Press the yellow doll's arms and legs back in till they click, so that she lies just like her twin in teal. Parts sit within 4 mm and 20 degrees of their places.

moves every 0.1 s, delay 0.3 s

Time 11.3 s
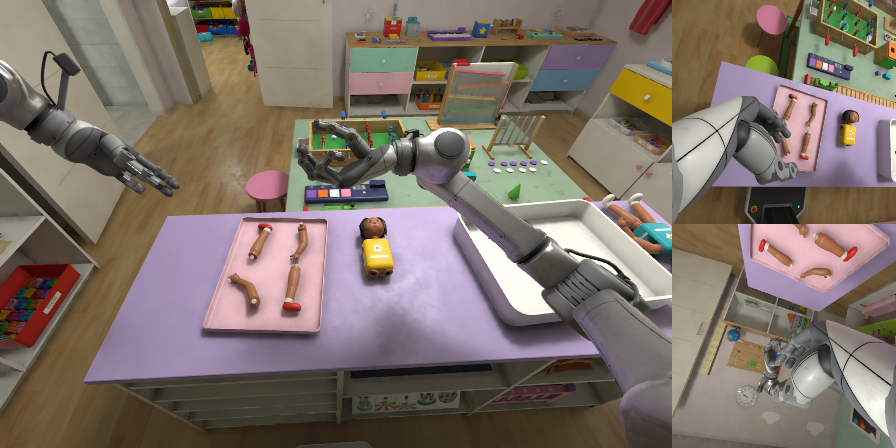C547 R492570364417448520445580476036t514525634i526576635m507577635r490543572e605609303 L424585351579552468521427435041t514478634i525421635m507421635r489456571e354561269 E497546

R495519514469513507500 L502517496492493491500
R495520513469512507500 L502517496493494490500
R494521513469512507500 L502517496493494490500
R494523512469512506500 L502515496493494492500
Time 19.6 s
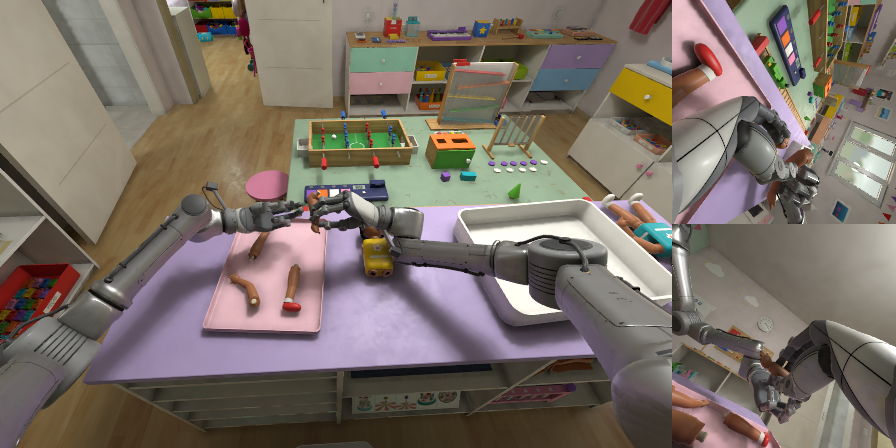C547 R492630372406535500465406501014t516537633i525567635m506567635r489546560e596602313 L475630385595467502473420447041t514478634i525421635m507421635r489456571e392618285 E497546

Rt500513496m500494497
Rt500513496
R499499499t500513496
Rt500513496
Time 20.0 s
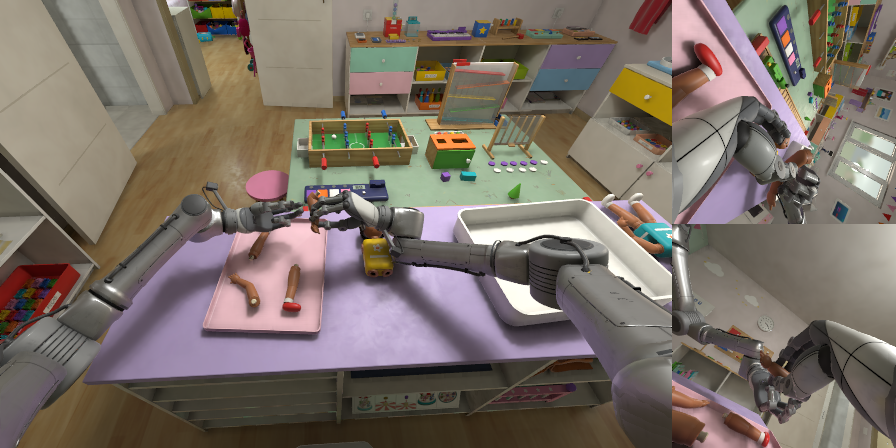C547 R492630371406535500465406501014t516537633i525567635m506567635r489546560e597602313 L475630385595467502473420447041t514478634i525421635m507421635r489456571e392618285 E497546

Rt500513496
Rt500513496
Rt500513496
Rt500513496 L502498499
Rt500513496 L504497499499501501500
Rt500513496 L508495498497501502500e498491509
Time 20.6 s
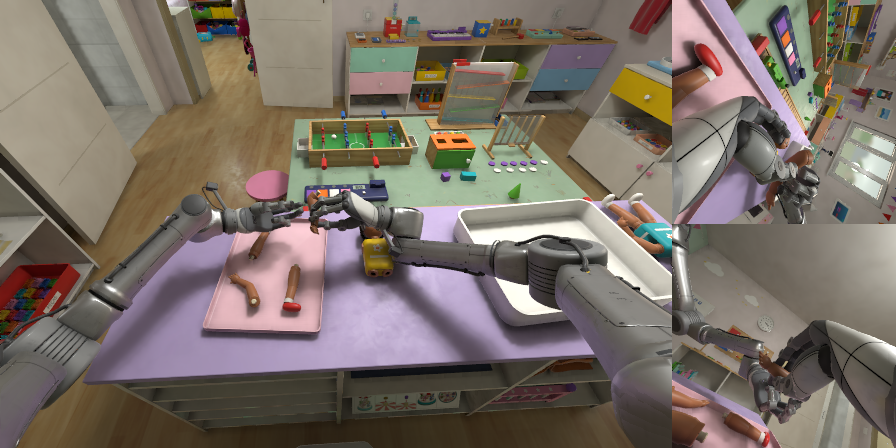C547 R491630372406535500465406501014t516537633i526567635m507567634r489546560e597602313 L475630385595467502473420447041t514478634i525421635m507421635r489456571e392618285 E497546

Rt500513496 L512493498496501503500
Rt500513496 L515492499497501503500
Rt500513496 L516492499498501503500
Rt500513496 L516493499
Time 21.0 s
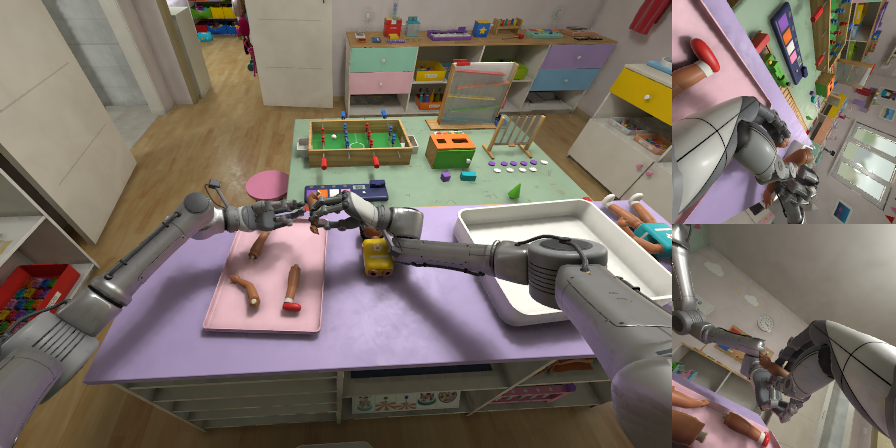C547 R491630372406535500465406501014t516537633i525567635m507567634r489546560e597602313 L477629385595469502474418449041t514478634i525421635m507421635r489456571e391616286 E497546

Rt500513496 L515495499
Rt500513496 L512496499t500497500i500503500m500503500
Rt500513496 L508497499t500494499r500500499
Rt500513496 L504497499t500499500i500501500m500501500r500501500
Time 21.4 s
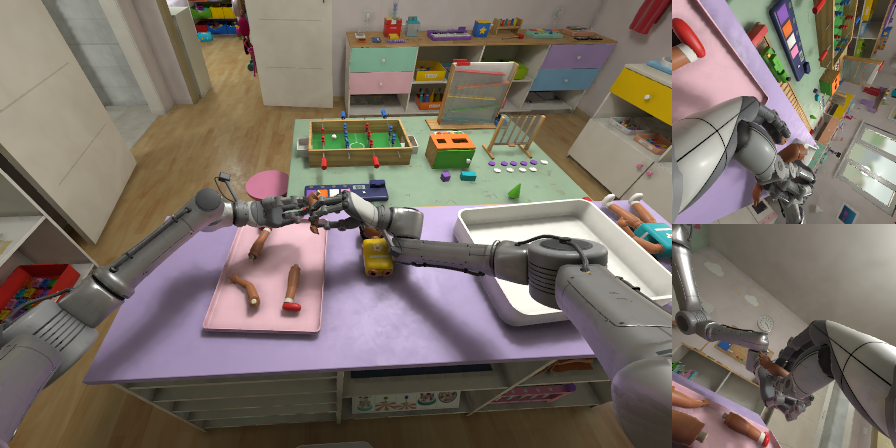C547 R491630372406535500465406501014t516537633i525567635m507567634r489546560e597602313 L484627385596472501476416452041t514478634i525421635m507421635r489456571e391613289 E497546

Rt500513496 Lt500497500i500502500m500501500
Rt500513496 Lt500490498i500506499m500505499r500500498
Rt500513496 Lt500499500i500501500m500501500r500499500
Rt500513496 Lt500492498i500505499m500505499r500499499
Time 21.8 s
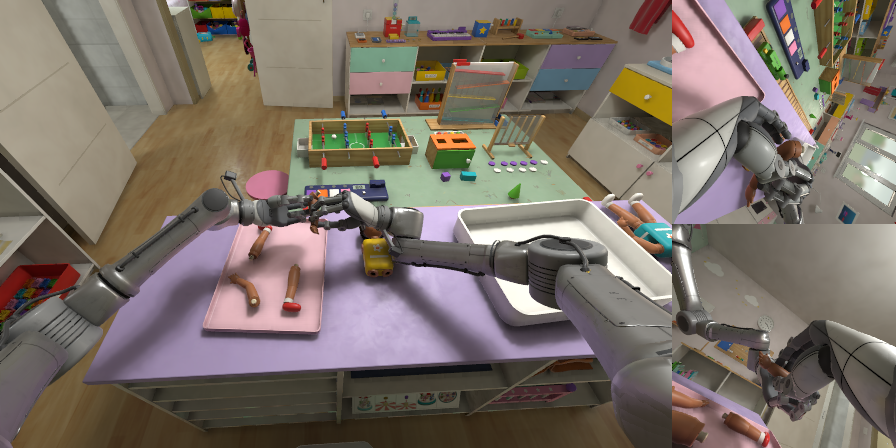C547 R491630371406535500465406501014t516537633i525567635m507567634r489546560e597602313 L487626385596472501476416452035t514475634i525424635m507423635r489457571e392613290 E497546

Rt500513496m500494498 Lt501483495i499509498m500510497r500499497
Rt500513496 Lt503470489i498516495m499516494r500500497
R500498499t500513496i499494498 Lt502472489i498515495r500500497
Rt500513496 Lt502472489i498517495m499512495r500500497
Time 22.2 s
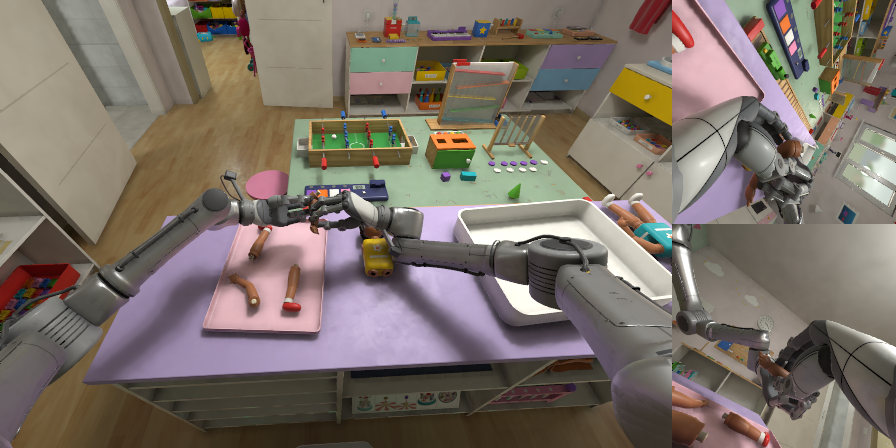C547 R491630372406535500465406501014t516537633i525567635m507567634r489546560e597602313 L487626385596472501476416452025t516469633i526428635m507427634r489456570e392613290 E497546

Rt500513496 Lt502472489
Rt500514495 Lt502472489r500500497
Rt500514496 Lt502471489r500499497
Rt501514496 Lt502471488
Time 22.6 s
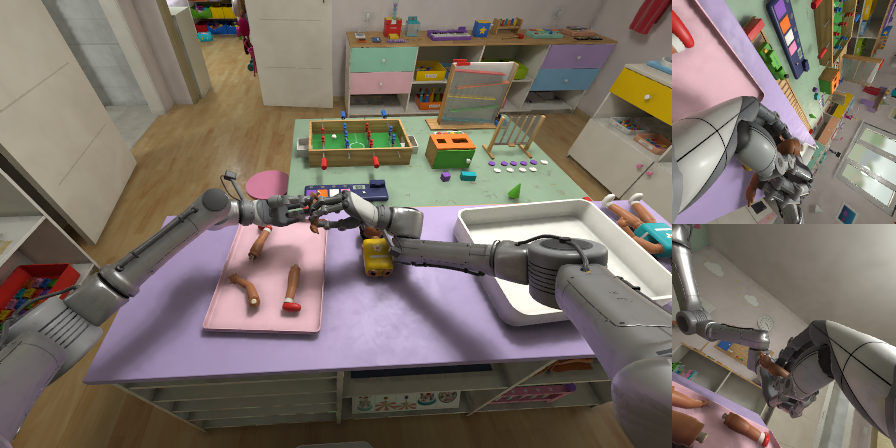C547 R491629372406535500465406501014t516536634i525567635m507566634r489546560e597602313 L487626385596472501476416452018t516465632i526430635m506431633r489456566e392613290 E497546

Rt500507498i500497499m500497499 Lt502471488r500499497
Rt500500499i500499500m500499500 Lt502471488
Rt500499500i500501500m500501500 Lt502471488r500499498
Lt502471488
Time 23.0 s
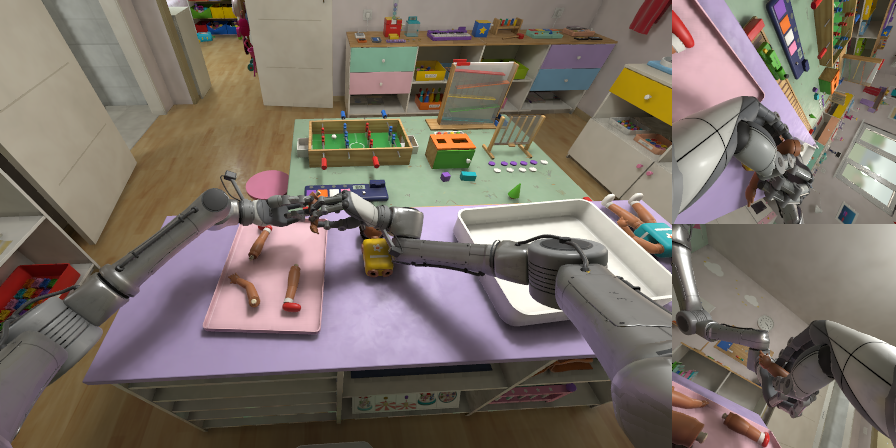C547 R491629372406535500465406501014t516536634i525567635m507566634r489546560e597602313 L487626385596472501476416452018t516465633i526430635m506432633r489455563e392613290 E497546

Rt500500499i500502500m500502500 Lt502472488
Rt500499500 Lt502472488m500512496
Rt499495500i500505500m500505500r500500501 Lt502472488
Rt499492500i500506500m500506500r500498505 Lt502472488
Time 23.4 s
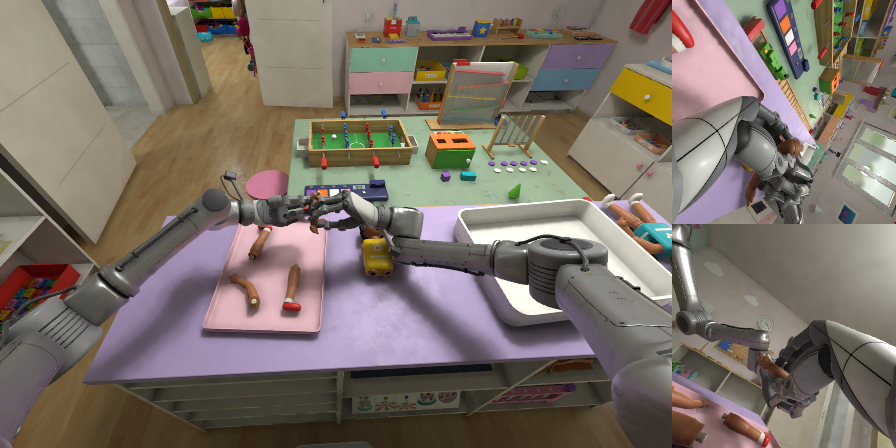C547 R491629372406535500465406501017t516534634i525568635m507567635r489546560e597602313 L487626385596472501476416452018t516465633i526430635m506432633r489454560e392613290 E497546

Rt499494500r500497507 Lt502472488i497517494m499512495
Rm500503500r500497507 Lt502472488
Rr500499506 Lt502472488
Rt500499501m500501501r500500504 Lt502472488
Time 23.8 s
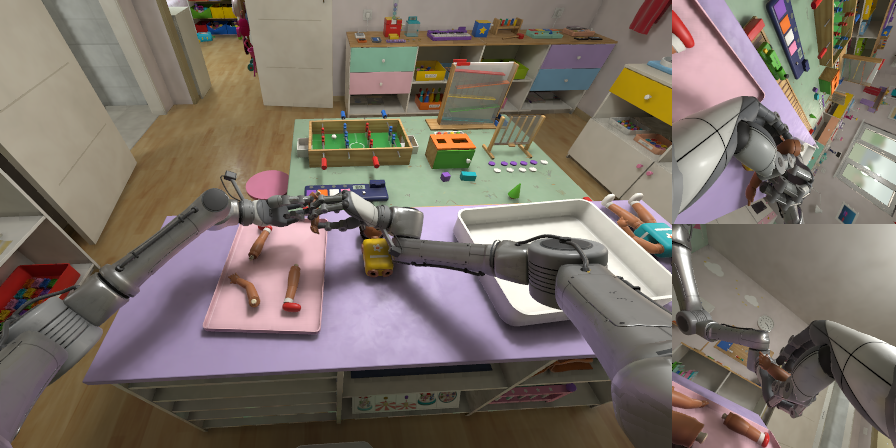C547 R491629372406535500465406501028t515529634i525573635m507573635r489545563e597602313 L487626385596472501476416452018t516465633i526430635m507431634r489454560e392613290 E497546

R503499499t499496501i500504500m500504501r500500503 Lt502472488
R507497499m500505500 Lt501472488
R514494499500500499500i500504500 Lt501472488
R521492499500500498500t500498500 L500499498499501501500t501472488
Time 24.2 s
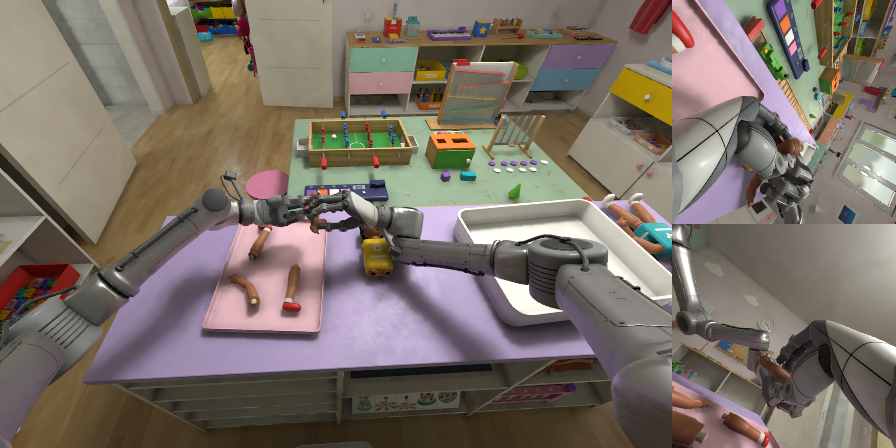C547 R491629372406535500465406501032t515526634i525575635m507575635r489543570e597602313 L487626385596472501476416452018t516465633i525430635m506431634r489454560e392613290 E497546

R527493498500499493500 L500500496498501502500t501472488
R530495497501499486500 L499500493498502504500t501472489
R530499497501499478500t500497499i500502500m500502500 L499501490497504507500t501472489
R528503496501499471500t499494499i500506500m500505500 L498501487495505510500t501472488
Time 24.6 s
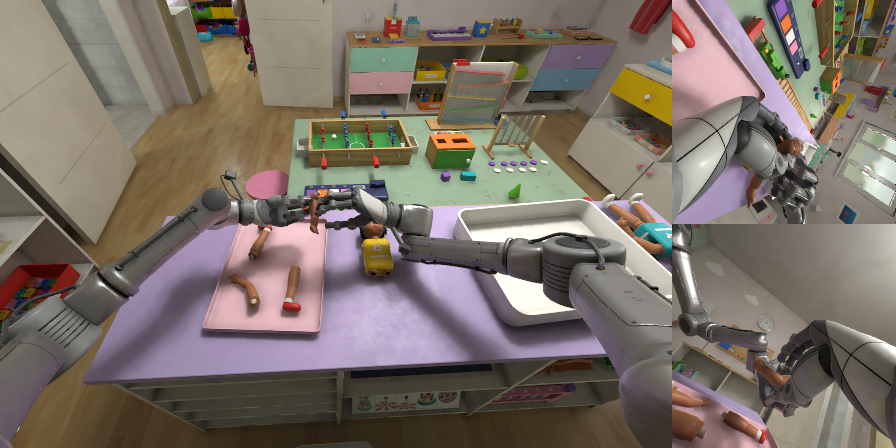C547 R498627371407538500462407502040t514523634i525579635m507580635r489543571e601600312 L486626385596473501477415453018t516465633i525430635m506431634r489454560e392613291 E497546

R527505495501498467500t499491499i500509500m500509500 L497501486494505511500t501472488
R527506495501498466500t498490500i500511500m500511500 L497502485494505511500t501472488
R527507495501498466500t498489500i500511500m500511500 L497502485494506512500t501472488
R526507496502498466500t498489500i500511500m500511500e491435515 L496502485494506512500t501472488
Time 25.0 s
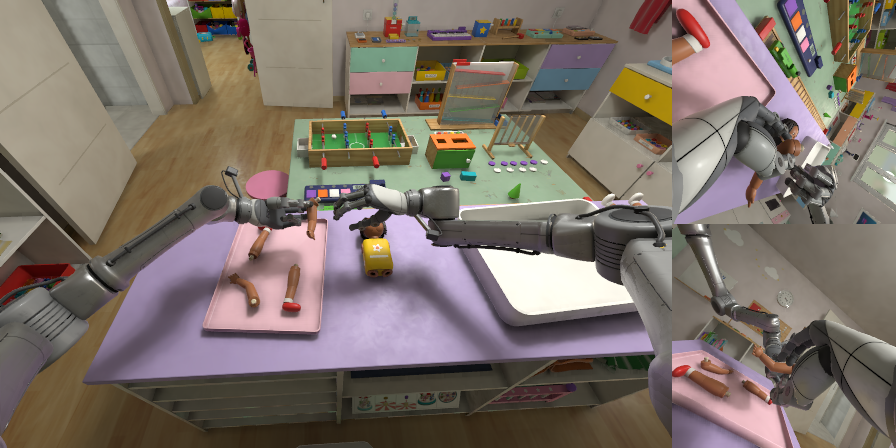C547 R511629370426567499433426500048t513519634i525583635m507583635r489543571e613584312 L486627380599484497484410459018t516465633i525430635m506432634r489454560e388608292 E497546

R524507496502498466500t498490500i500510500m500510500 L497501486494505511500t500472488
R522507496501499469500t499493500 L497502486495505511500t500472488
R518506496501499475500 L498502489496505509500t500472488
R514503497500499482500 L499501492497503506500t500472488
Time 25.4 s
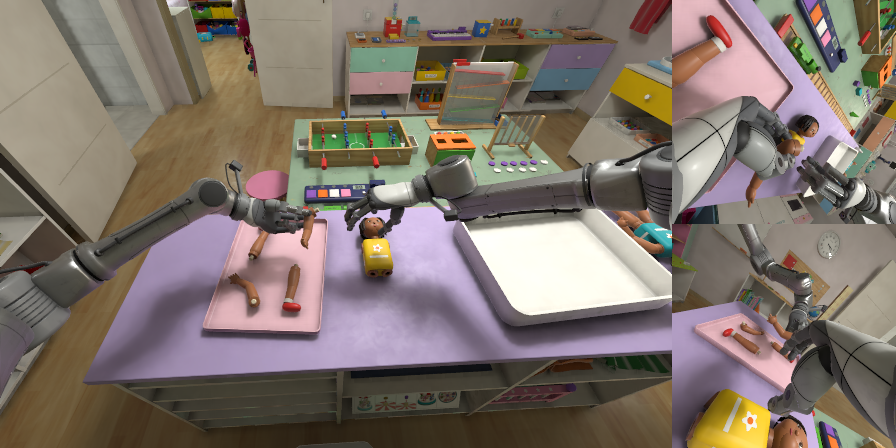C547 R523635369466594499406466497075t511506634i526597636m507597635r489543571e616559316 L484630374600500490497405468018t516465633i525430635m506431634r489454560e384601294 E497546

R508501498500499489500 L500500495498502503500t500472489
Lt500472489
Lt500472488
R500500499 Lt500472488
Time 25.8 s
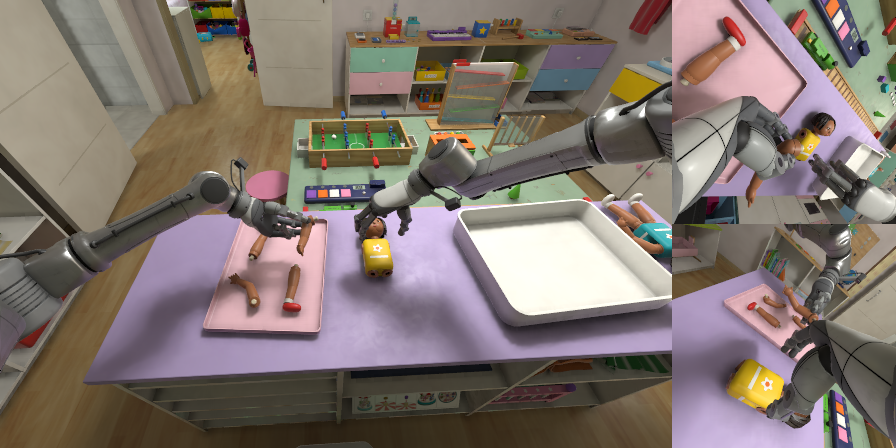C547 R532637368497600500400497496085t510500634i526601635m507601635r489543571e608539320 L484631370598510485506404473018t516465633i525430635m506431634r489454560e384596296 E497546

Lt500472488
R499502497 Lt500472488
R498505495 Lt499472488
R498511492500500499500 Lt499472489
R497517490 Lt499472489
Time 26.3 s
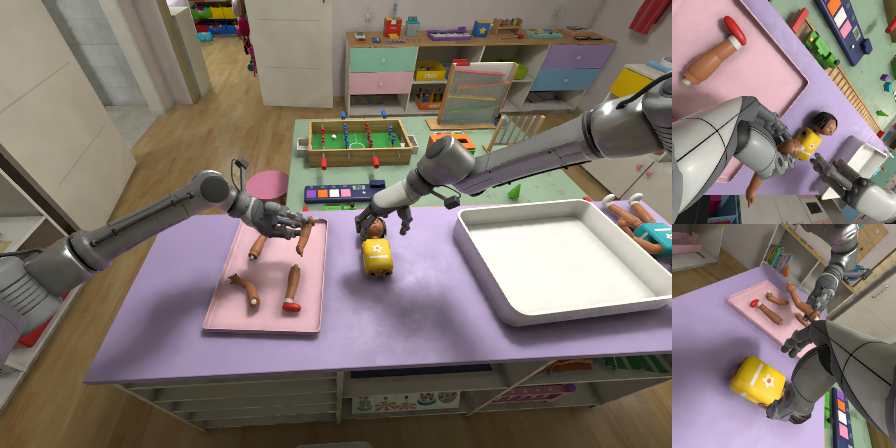C547 R533638368499600500400499496085t510500634i526601635m507601635r489543571e606537321 L484631370598511484506404473018t516465633i525430635m506432634r489454560e384595297 E497546

R497521488 Lt499472489
R497523489 Lt499472488
R498523492 Lt499472488
R499521496 Lt499472488
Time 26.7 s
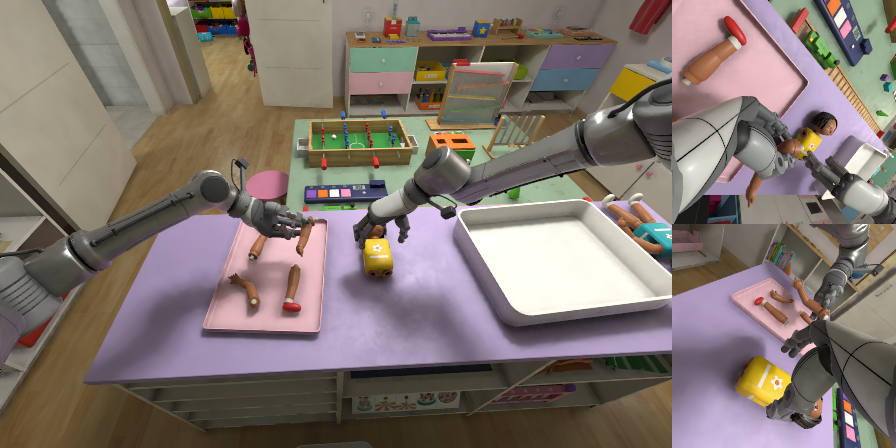C547 R531644365500600500400500496085t510500634i526601635m507601635r489543571e606540322 L484631370598511484506404473018t516465633i525430635m506432634r489454560e384595297 E497546

R500519497 Lt499472488
R500517498 Lt499472488
R500513499t500503500i500497500m500497500 Lt499472488
R500509499t500507500 Lt498472489
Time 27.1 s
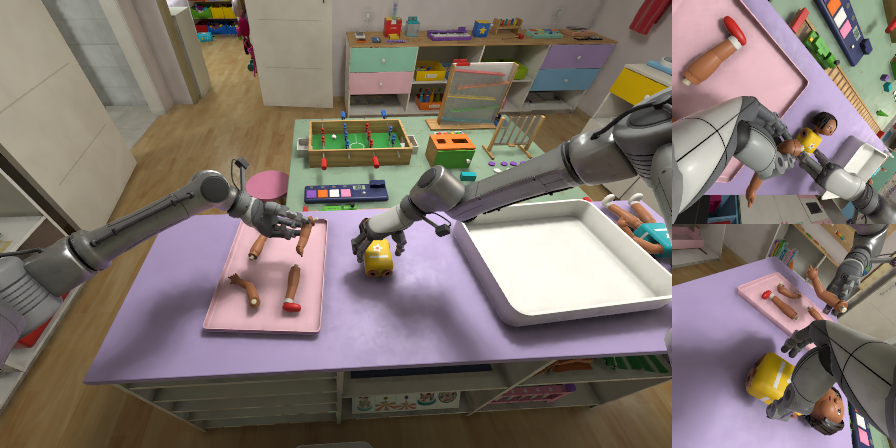C547 R531653362500600500400500496085t510500634i526601635m507601635r489543571e606547323 L484631370598511484506404473018t516465633i525430635m506432634r489454560e384595297 E497546

R500505499t500502500i500499500m500498500 Lt498472489
Ri500499500 Lt498472488
Rt500499500 Lt498472488
Rt500502500m500498500 Lt498472488
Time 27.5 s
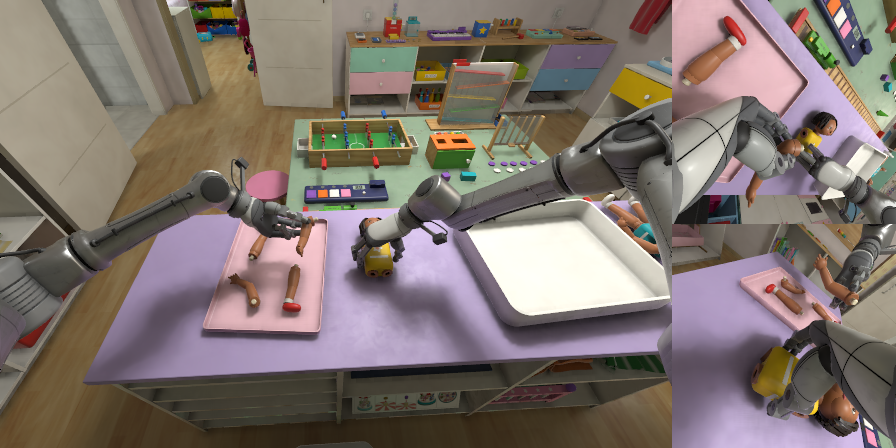C547 R531659362500600500400500496078t511504634i526599635m507599635r489543571e605552323 L484631370598511484506404473018t516465633i525430635m506432634r489454560e384595297 E497546

Rt501505500i500496500m500495500 Lt498472488
Rt501505500i500495500 Lt498472488
Rt501505500i500495500m500495500 Lt498472488
Rt501505500i500495500m500495500 Lt498472489
Rt500500501i500495500m500499500 Lt498472489
Rt501513500i500494500m500495500r500500499 Lt497472488
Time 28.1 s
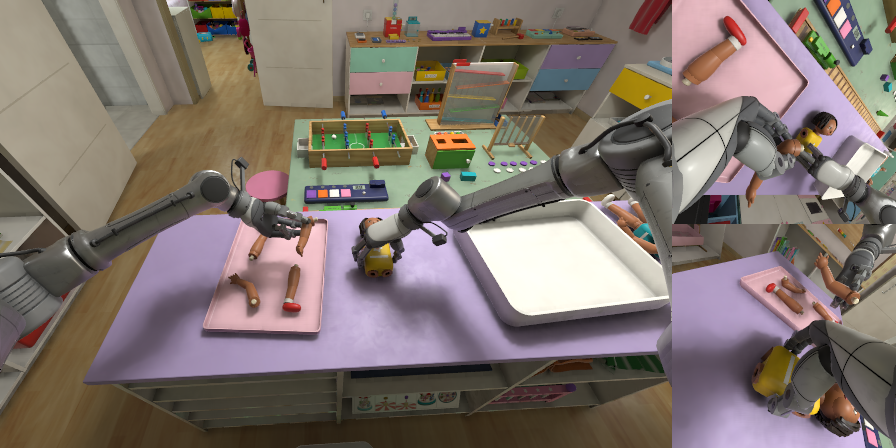C547 R531659362500600500400500496072t511507634i525596635m507595635r489543571e605552323 L484631370598510484506404473018t516465633i525430635m506432634r489454560e384595297 E497546

Rt502528497i499489499m500489498r500500497 Lt497472488
Rt503540493i499483499m499483497 Lt497472488
Rt503537493r500500497 Lt497472488
Rt503538492i498480498m499480496r500500497 Lt497472488
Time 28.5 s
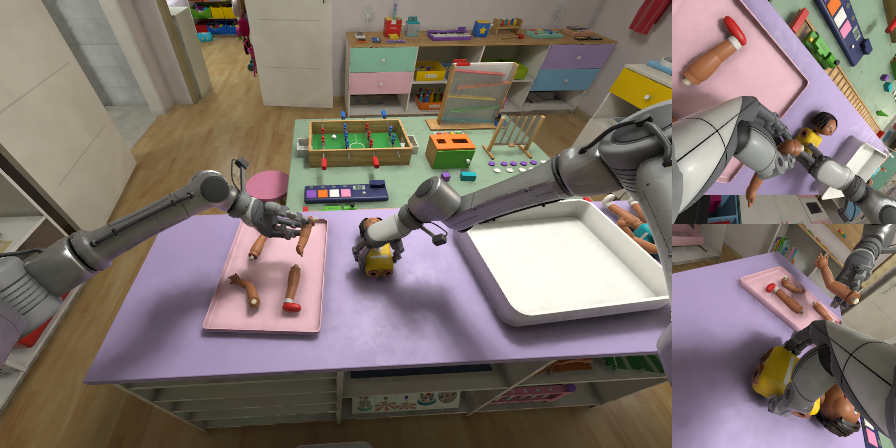C547 R531659362500600500400500496069t512508634i526592635m507593635r489543571e605552323 L484631370598510484506404473018t516465633i525430635m506432634r489454560e384595297 E497546

Rt503537492r500500497 Lt497473488
Rt503537492r500501497 Lt497473489
R500498500t503537492r500501497 L500499499500500501500t497473489
R500495500t503537492r500501497 L502500497499501502500t497473489
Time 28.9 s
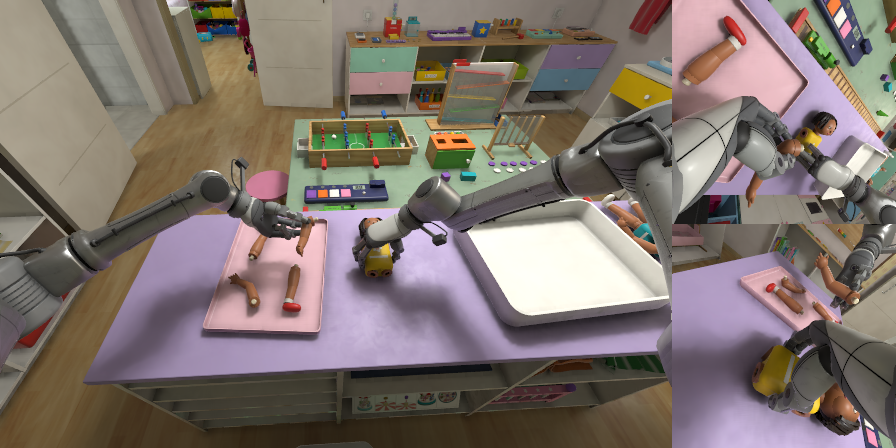C547 R531659362500600500400500496066t512511634i526593635m507593635r489543567e605552323 L484631370598510484506404473018t516465633i525430635m506432634r489454560e384595297 E497546

R500491500t503537492r500501497 L503501495498502504500t497473489
R498485498501499501500t503537492 L506502493497503507500t497473489
R495480497502497503500t502537492r500501498 L508503490496504510500t496473489
R489477494503495507500t502538492r500502499 L511504488495506513500t496473489
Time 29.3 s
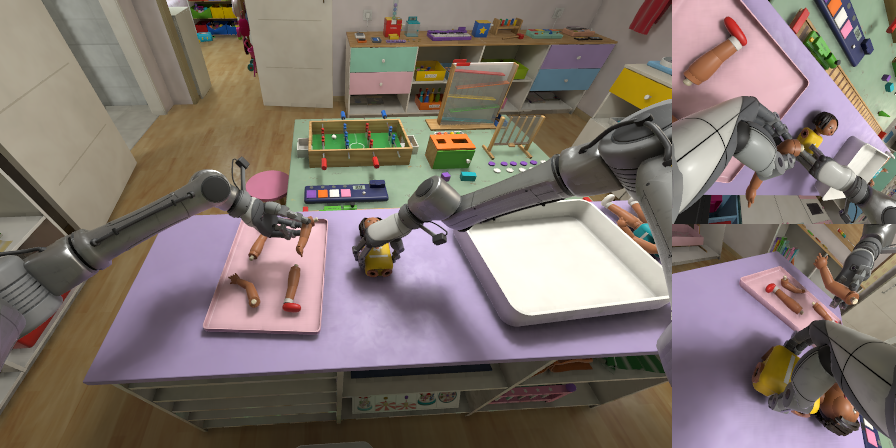C547 R531658362500600500400500496066t512511634i525593635m507593635r489544563e605552323 L484631370598512483507404474018t516465633i525430635m506432634r489454560e384595297 E497546

R484476492504493510500t502538492 L512505488494506513500t496473489
R482477490505491512500t502538492m500481496 L513505491494505512500t496473489
R481479490505490513500t502538492 L514505493495504510500t496473489
R484485491504492511500t502538492 L515504496497503506500t496473489
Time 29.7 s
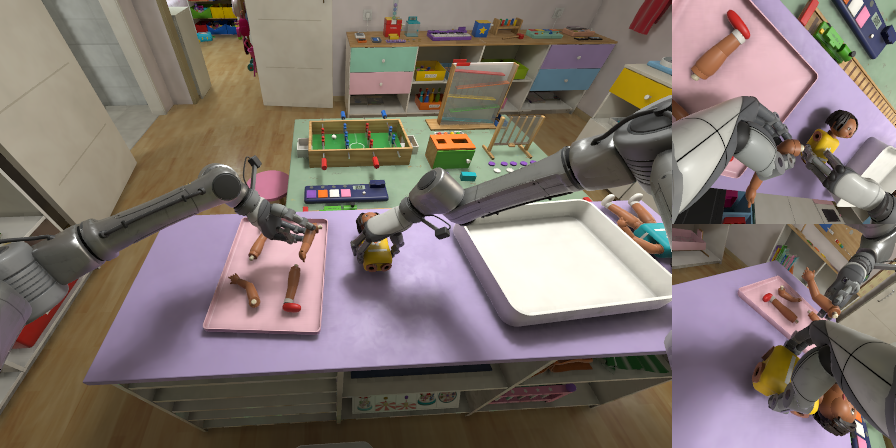C547 R528651361495600502400496492066t512510634i525592635m507592635r489546561e608549322 L487634366594523477519404479018t516465633i525430635m506432634r489454560e387591302 E497546

R490490494503495507500t502538492 L514504499499502503500t496473489
R495495497t502538492 L511502501t496473489
Rt502538492 L508501501t496473489
R499498499500500501500t502538492 Lt496473489i499517494
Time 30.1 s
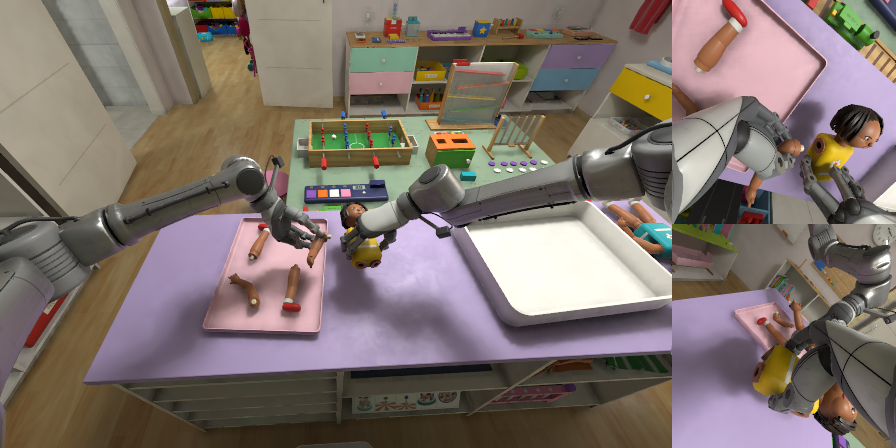C547 R520643358478597507404480479066t512510634i526592635m507593635r489547561e612553319 L492637363589534469531406484018t516465633i525430635m506432634r489454560e393588308 E497546

Rt502538492 L501499499t495473489
Rt502538492 Lt495473489
Rt502538492 Lt495473489m500512495
Rt502538492 Lt495473489i497516495
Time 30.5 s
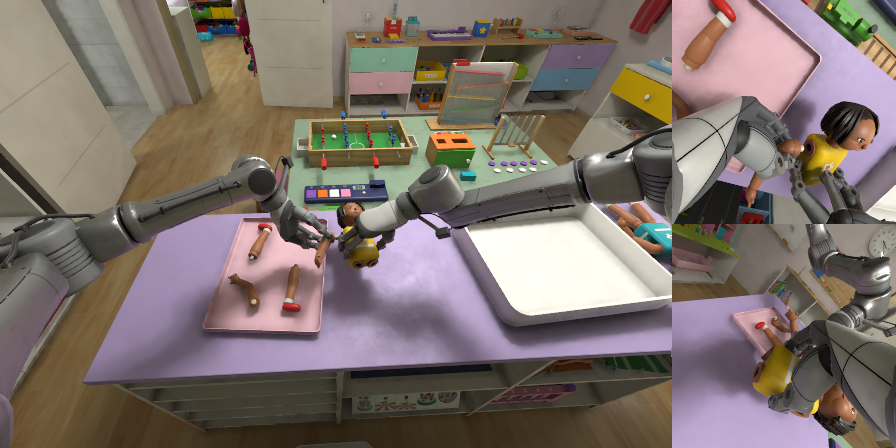C547 R519642357475597508405478477066t512510634i526592635m507593635r489547561e613554318 L496638363588535468531406484018t516465633i525430635m506432634r489454560e397588310 E497546

Rt502538492 Lt495473489
R499499499501500500500t502538492 L499499499t495473489
Rt502538492 L498499499t495473489
Rt502538492i499481498 Lt495473489
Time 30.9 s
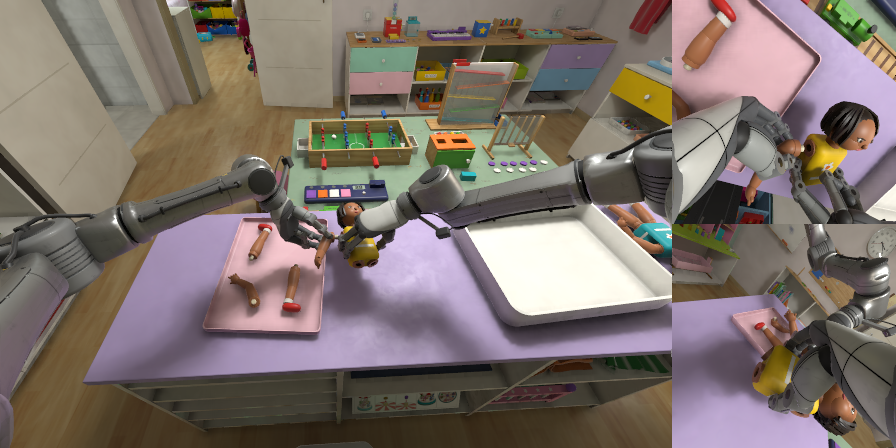C547 R519642357475597507405477477066t512510634i526592635m507593635r489547561e613555318 L496637363588535468531406484018t516465633i526430635m507431634r489454560e397588310 E497546

Rt502538492 Lt495473489
Rt502538492 Lt495473489
Rt502538492 Lt495473489i497516494
Rt502538492 L502500499498499501500t495473489
Rt502538492 L506501500494498502500t495473489
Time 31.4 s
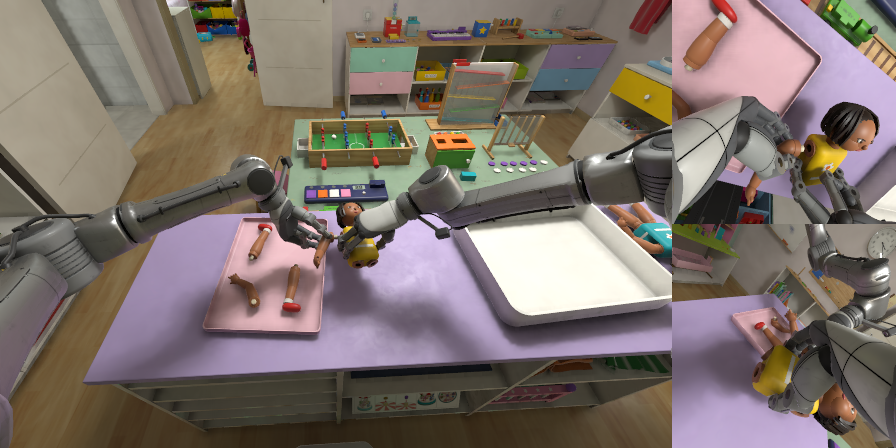C547 R518642357475596508405477476066t512510634i526592635m508593635r489547561e613555318 L495637364588535469531406484018t516465633i526430635m507431634r489454560e396588310 E497546

Rt502538492 L508501500493497501500t495473489
Rt502538492 L508501501t495473489
Rt502538492 L508500501t495473489
Rt502538492 L508500501t495473489
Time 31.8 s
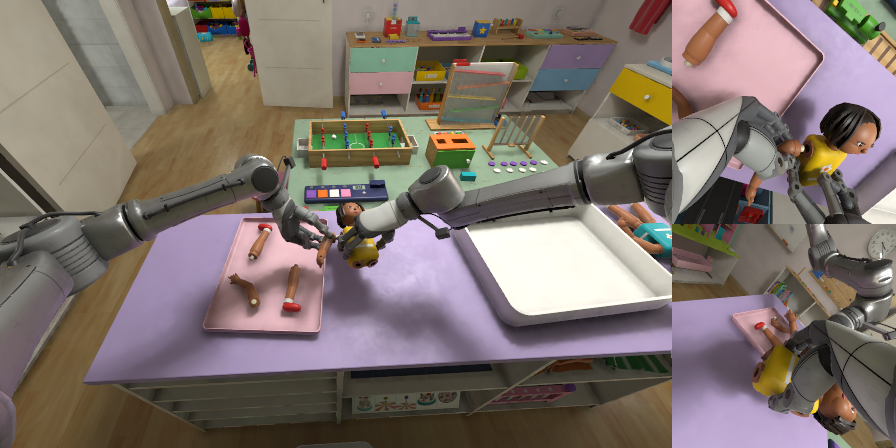C547 R518642357475597508405477476066t512510634i526592635m508593635r489547561e613555318 L497638364588535468533406489018t516465633i526430635m507432634r489454560e398588311 E497546

Rt502538492 L507501501500501500500t495473489
R499498498t502538492 L507501501500502500500t495473489
R498498498t502538492 L506500501500502500500t495473489
R496498498t502539492 L505500501500502500500t495473489
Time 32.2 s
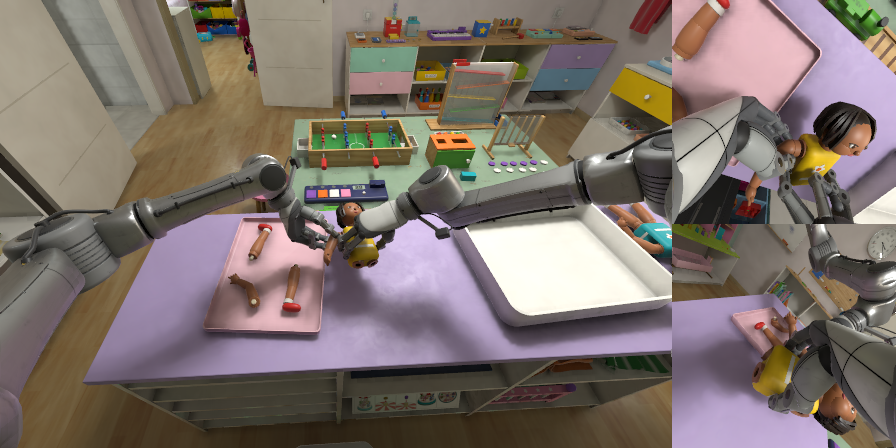C547 R518642357475596508405477476066t512510634i526592635m508593635r489547561e613555318 L501639365589534469533406492018t516465633i526430635m507432634r489454560e402589313 E497546

R494497497t502539493m499483497 L506500501499503500500t495473489
R493497497t503540493i499484499m499484497 L507500501499504500500t495473489
R493496497t503541492i499485499m500486497 L508500501500504500500t495473489
R492496497t503542492i499487499 L509500500500503500500t495473489
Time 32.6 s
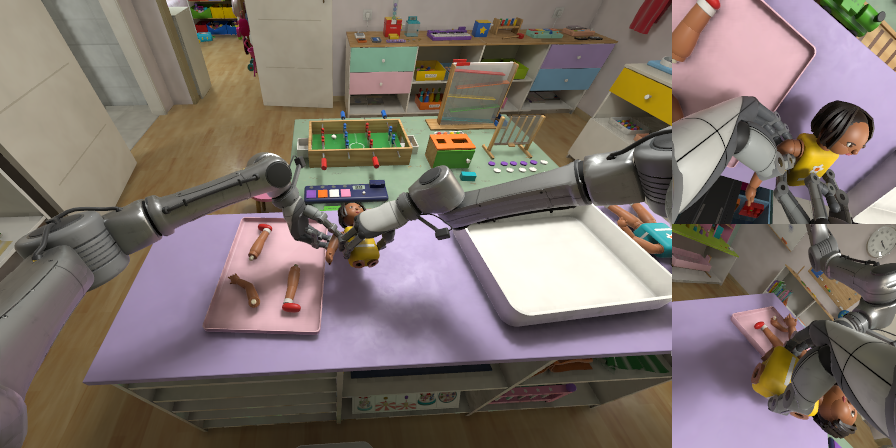C547 R518642357475597508405478478066t512508634i526590635m507590635r489547561e613555318 L502639366588534466533406491018t516465633i526430635m507432634r489454560e405589314 E497546

Rt503543492i500488499m501489497 L509500499500502500500t495473489
Rt504544493i500486499m500487497 L509500498t503471488i498516495m499512495
R494496497t504544493 L507500497t503471488
R496496497t504544492 L503499495501497499500t503472488
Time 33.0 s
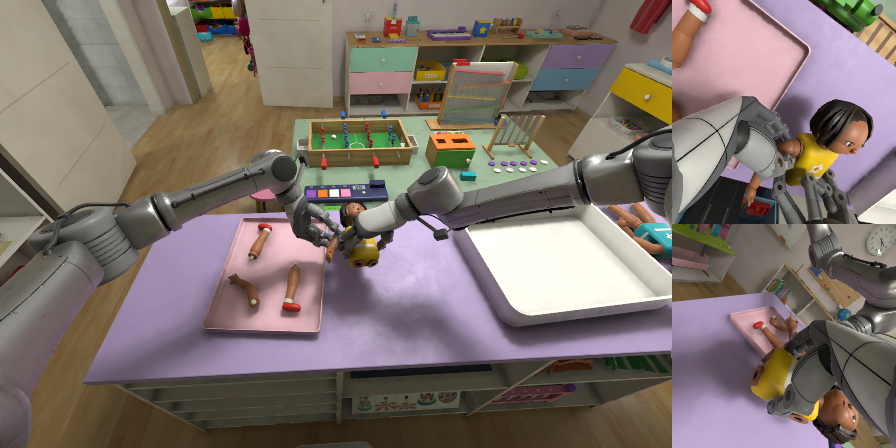C547 R518642357476597508405478479066t511504634i524587635m506587635r489547561e613555318 L503639367586534461533406490018t516465633i526430635m507432634r489454560e408588316 E497546

R498497498t504545492i500487498 L500498493501495499500t503472489
R500498499t504544493 L497498493501495500500t503472489e490499496
R501498500t504544493 L496497495501496500500t503472489
R502499500t504541493i499484498m499484496 L497498496501497500500t503472489
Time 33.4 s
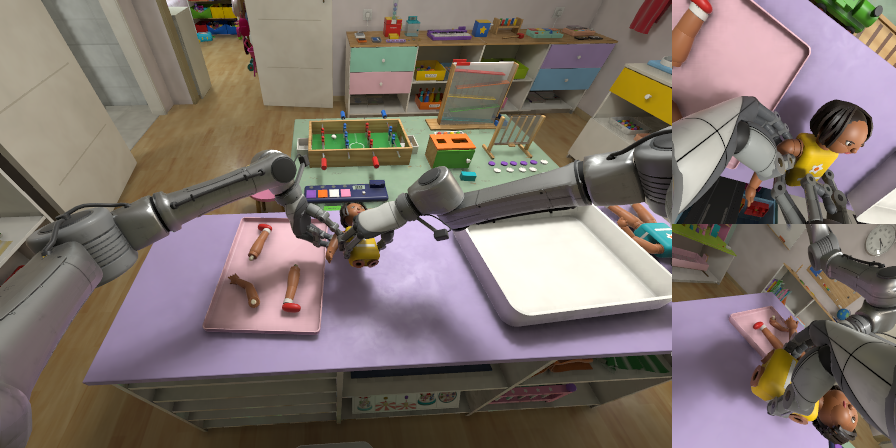C547 R518642357475597508405477479066t511504634i525586636m506586635r489547561e613555318 L503639366587534463533406491018t516465632i526430635m507431634r489454560e407588315 E497546

Rt503539493i498482498 L497498497t503472488
R501500500t503538493m499481495 Lt503472488m499513494
Rt503538493 Lt503472488
Rt503538493 Lt503472488
